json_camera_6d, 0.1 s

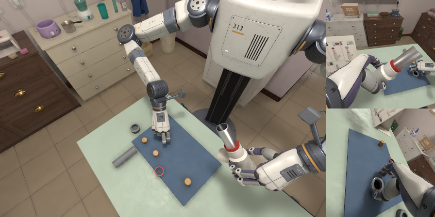R 9 114 753, 4 56 83, 10 82 -56, 58, tips 15 14 125, 23 86 126, 6 88 125, -10 40 65, -21 39 58. L 219 145 440, -31 7 95, 67 -70 27, 44, tips 11 -17 124, 24 -76 125, 6 -77 126, -10 -42 56, -22 -41 51. Base. Camera 1529, -4 -56 -83
{"right": {"position": [0.009, 0.114, 0.753], "rotation": [0.994, -0.105, 0.021, 0.098, 0.821, -0.563], "gripper": 0.058, "thumb": [0.015, 0.014, 0.125], "index": [0.023, 0.086, 0.126], "middle": [0.006, 0.088, 0.125], "ring": [-0.010, 0.040, 0.065], "little": [-0.021, 0.039, 0.058]}, "left": {"position": [0.219, 0.145, 0.440], "rotation": [-0.678, -0.715, -0.171, 0.666, -0.696, 0.270], "gripper": 0.044, "thumb": [0.011, -0.017, 0.124], "index": [0.024, -0.076, 0.125], "middle": [0.006, -0.077, 0.126], "ring": [-0.010, -0.042, 0.056], "little": [-0.022, -0.041, 0.051]}, "base": [0.000, 0.000, 0.000]}

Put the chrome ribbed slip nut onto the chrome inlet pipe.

{"right": {"position": [0.009, 0.118, 0.761], "rotation": [0.994, -0.104, 0.021, 0.098, 0.821, -0.562], "gripper": 0.069, "thumb": [0.015, 0.004, 0.124], "index": [0.024, 0.089, 0.126], "middle": [0.006, 0.089, 0.125], "ring": [-0.010, 0.040, 0.067], "little": [-0.021, 0.039, 0.059]}, "left": {"position": [0.219, 0.145, 0.440], "rotation": [-0.678, -0.715, -0.171, 0.666, -0.695, 0.270], "gripper": 0.029, "thumb": [0.017, -0.057, 0.110], "index": [0.023, -0.056, 0.121], "middle": [0.005, -0.056, 0.119], "ring": [-0.010, -0.043, 0.056], "little": [-0.021, -0.041, 0.051]}, "base": [0.000, 0.000, 0.000]}
